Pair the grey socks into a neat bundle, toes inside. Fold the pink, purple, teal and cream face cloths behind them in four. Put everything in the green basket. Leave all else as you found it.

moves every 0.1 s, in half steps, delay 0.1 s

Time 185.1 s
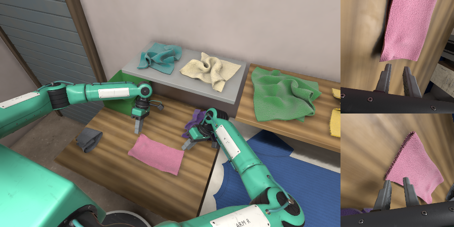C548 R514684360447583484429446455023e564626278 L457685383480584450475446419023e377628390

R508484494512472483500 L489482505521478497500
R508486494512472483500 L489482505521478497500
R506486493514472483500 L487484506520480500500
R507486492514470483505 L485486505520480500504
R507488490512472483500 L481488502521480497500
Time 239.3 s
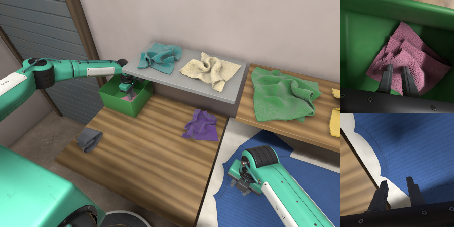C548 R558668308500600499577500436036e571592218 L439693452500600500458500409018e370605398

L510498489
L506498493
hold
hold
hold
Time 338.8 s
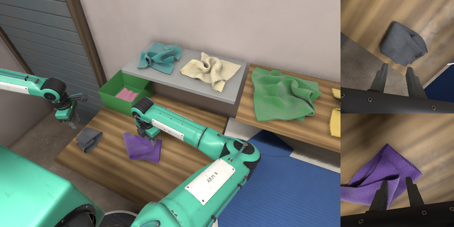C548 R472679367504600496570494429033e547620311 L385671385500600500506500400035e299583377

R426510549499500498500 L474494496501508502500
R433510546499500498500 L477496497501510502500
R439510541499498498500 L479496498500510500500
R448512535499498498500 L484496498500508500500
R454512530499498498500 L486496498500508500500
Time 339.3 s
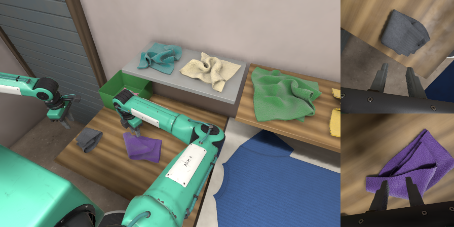C548 R453682380507600494571491430033e527621327 L378670385500600499497499400035e292584371

R466514522 L490496498500508500500
R475516518499500498500 L493498499502506499500
R482520513 L496498500503504501500
R485522511 L496498500501504502500
R486528508 L497498499
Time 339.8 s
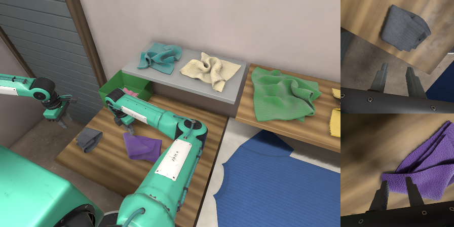C548 R444688386508599492571489431033e515623333 L375670386500600500492500400035e289584368

R490530507 L497498499500502500500
R493528503
R496524502 L499498498500502500500
R497518499
R499510498
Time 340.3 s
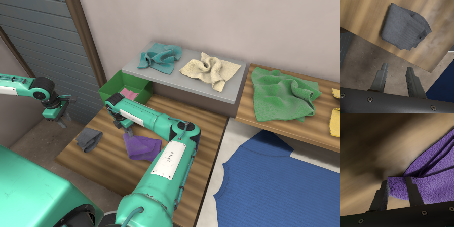C548 R442695388508599492571489431033e510626334 L374670386500600500489500401035e289584368

R501504497
hold
hold
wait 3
R503498497 L505498496
R505498496
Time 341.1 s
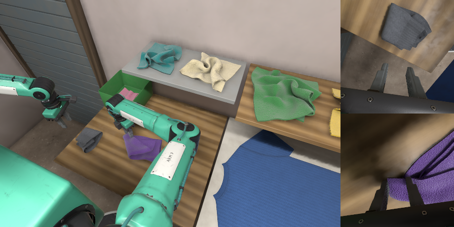C548 R442696388508599493571489431033e510627334 L374670386500600500489500401035e289584368

hold
hold
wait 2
R501502497
R501504497
R501504497
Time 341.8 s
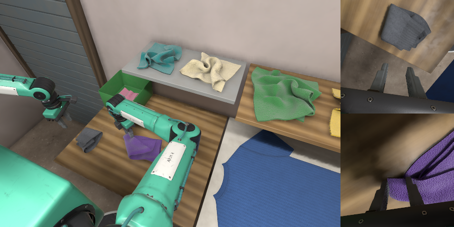C548 R442697388508599493571489431033e510627333 L375670386500600500489500401035e289584368

R501504497
R501506497
hold
hold
hold
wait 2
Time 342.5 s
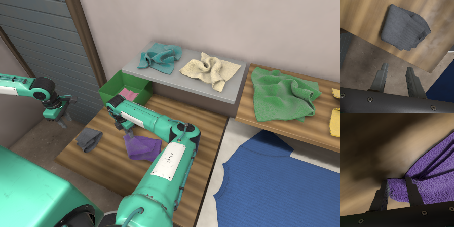C548 R442698388508599493571489431032e510628333 L375670386500600500489500401035e289584368

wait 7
R501504497500498500493
hold
hold
hold
R503504497500500500493
hold
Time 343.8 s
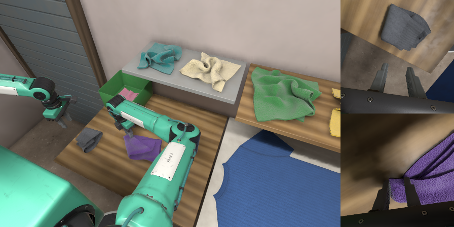C548 R442698388508599493572489431026e510627333 L375670386500600500489500401035e289584368

hold
hold
R501504497500502500494
hold
hold
hold
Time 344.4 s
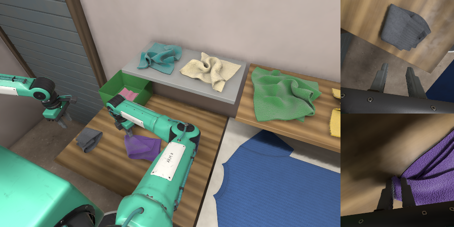C548 R443698388508599492571489431015e510628333 L375670386500600500489500401035e289584368

R501504497501500502493
R501504497501500502493
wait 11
R501502497
R501504497
hold
hold
hold
hold
hold
hold
hold
hold
hold
hold
R501502497
R501504497
hold
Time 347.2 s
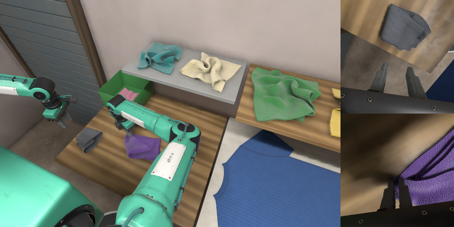C548 R443698388507599492571489431008e510628333 L375670386500600500489500401035e289584368

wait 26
R504492494503502501500
R507484490505504502500
R512468483506508504500
R516446477507514506500
R521430473510518508500
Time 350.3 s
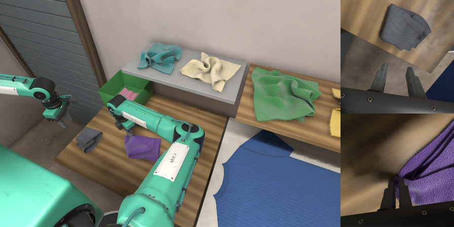C548 R444694386506600495569492428007e514626332 L375670386500600500489500401035e289584368

R522424470513520509500
R519422474513520509500
R517422479511522510500 L501498497
R515424484512524508500
R514426487513528505500
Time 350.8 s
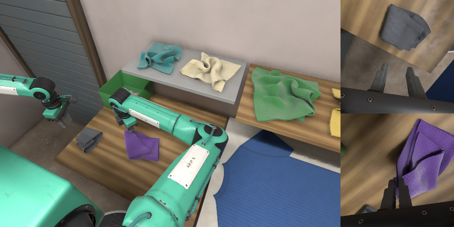C548 R449674380497600506554506416007e530620326 L375670386500600500489500401035e289584368

R513430490513530505500
R511432491513530505500e516486493
R512432492513532505500e515488493
R512432492513532505500
R508432494513530505500
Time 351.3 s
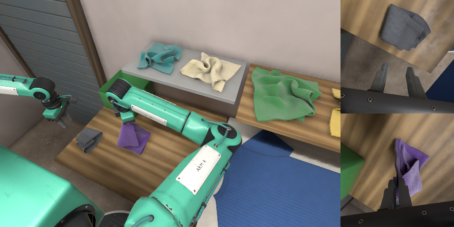C548 R453655377496598520528520406007e536615323 L375670386500600500489500401035e289584368

R507430497512530503500
R505426498514532502500
R504422500514530502500
R503418503513528501500e497434517
R505416506514526498500e501400517
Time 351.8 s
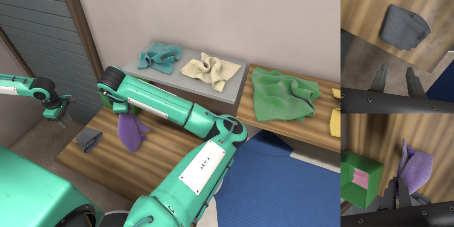C548 R455635377501595533499533405006e538607325 L375670386500600500489500401035e289584368

R506412508514526498500e497388512 Le501502502
R507412510513526499495e494386505
R507416510513524499500e489408505 Le503494503
R506430508510520498500e488432503
R505450506506514499500e491444500
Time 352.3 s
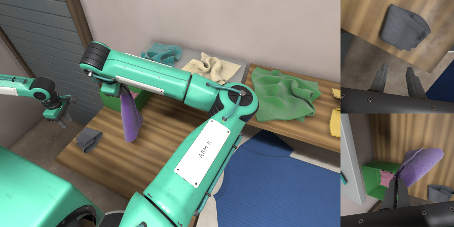C548 R456612380512590543477544413004e537579327 L375670386500600500489500401035e289585368

R503472503504508500500e496460495
R502486499e497480497
hold
hold
hold
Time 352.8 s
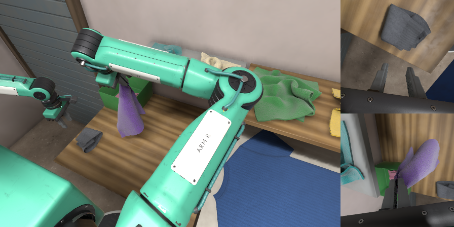C548 R456605381516588544471547417004e535570327 L375670386500600500489500401035e289584368

hold
hold
hold
hold
hold
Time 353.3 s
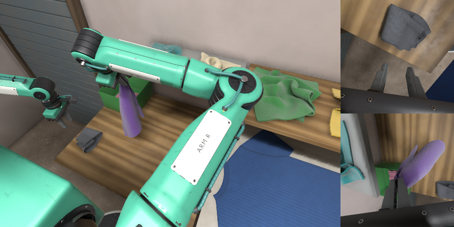C548 R456605381516588545472547417004e535570327 L375670386500600500489500401035e289584368

hold
hold
hold
hold
hold
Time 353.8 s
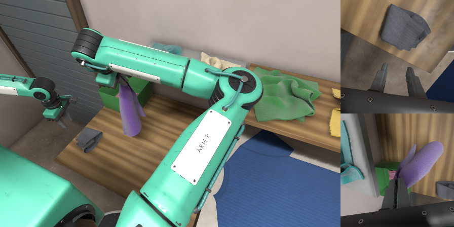C548 R456605381516588545472547417004e535570327 L375670386500600500489500401035e289584368

hold
hold
hold
hold
hold
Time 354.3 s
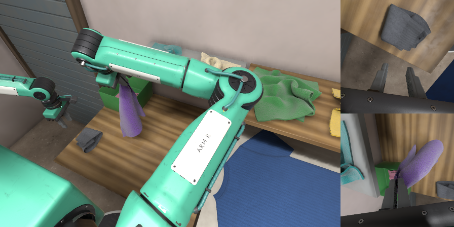C548 R456605381516588544472547417004e535570327 L375670386500600500489500401035e289584368

R495498504500502500500
R491500515
R483504525502504499500
R479508531503506501500
R481514526501508502500
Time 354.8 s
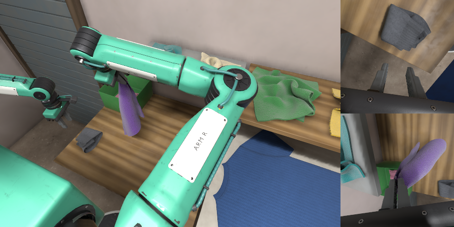C548 R454606385517588544470547417004e532570329 L375670386500600500489500401035e289584368

R490518516501508502500
R507522490499506503500
R521526464495504502500
R534532445493504503500
R543534434493504503500
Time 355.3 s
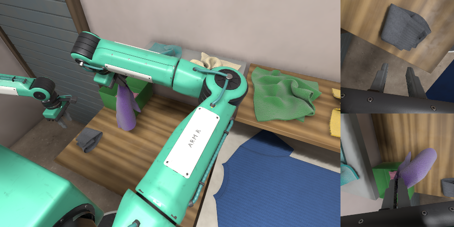C548 R453612386518589542465545418004e531573331 L375670386500600500489500401035e289584368

R541538431489502505500
R537540432487502506500
R536542435485502507500
R537544432485500507500
R538548430485500507500
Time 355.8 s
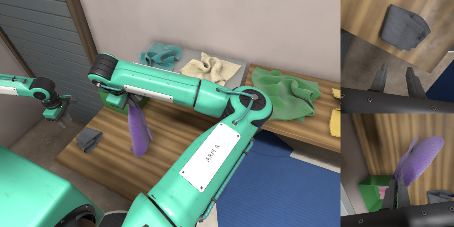C548 R464623369514593533461536415004e544581321 L375670386500600500489500401035e289584368

R538550430485500507500
R538552430485500507500
R537552431485500507500
R534552434485500507500
R533554437485500507500
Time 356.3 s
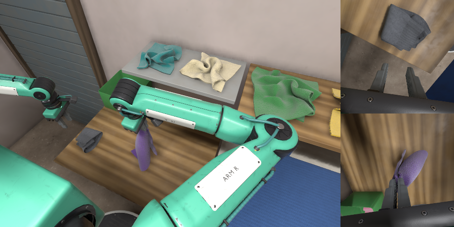C548 R474637351508598520460522411004e557591307 L375670386500600500489500401035e289584368

R534558439487500506500
R534562439489500505500
R532562439489500505500
R533564441488500503500e525526438
R531564442488500503500e521522440
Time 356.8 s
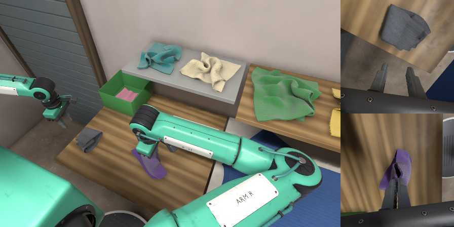C548 R483653334503600509459509409004e566601290 L375670386500600500489500401035e289584368

R529564443489500505500
R526560446489500505500
R527558448489500505500
R527556453
R525554454
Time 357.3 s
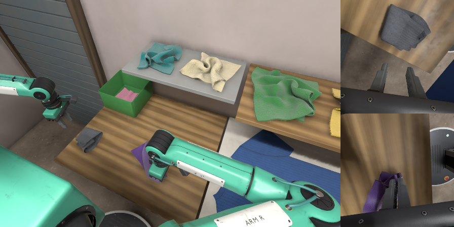C548 R491671320499600498459498409004e571608272 L375670386500600500489500401035e289584368

R524552456
R523550459
R520542462
R516536468
R511524480
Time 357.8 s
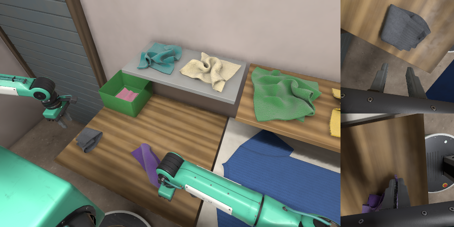C548 R498685309498600498458497409004e573611257 L375670386500600500489500401035e289584368

R506514489
R502506495
hold
hold
hold
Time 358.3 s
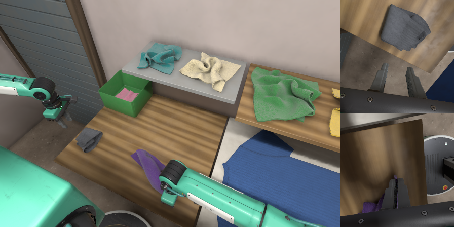C548 R499689306498600498458497409004e573612254 L375670386499600500489500401035e289584368

hold
hold
hold
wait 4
L501498497500502500500
R499500498498498501500 L507498497500504500500
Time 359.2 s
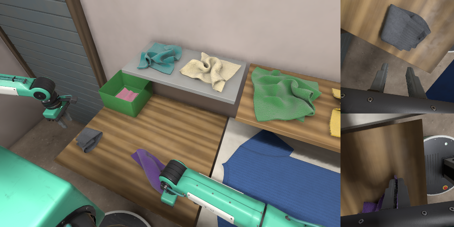C548 R499689306498600498458497409004e573612254 L375670386499600500489500401035e289584368

R499500498501496502500 L520500495500508500500
R500498500503492503500 L540502495500516500500
R499498498503490503500 L557502494500524500500
R501500497504488505500 L570502490500530500500e568486559
R501500497505484506500 L580504488502536499500e581486562
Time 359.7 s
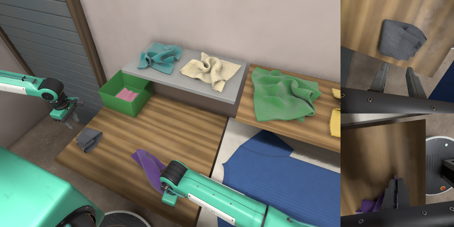C548 R499689306496600499464498407004e573611253 L385671385499600500474499403035e297584375

R501498497505484506500 L582504487502536499500e586492558
R498498496505484506500 L581504485499536498500e587500551
R499498498504484505500 L580504483499536498500e589500545
R499500498504486505500 L579506482500536500500e591502542
R499500498505486506500 L576508479500536500500e586504535
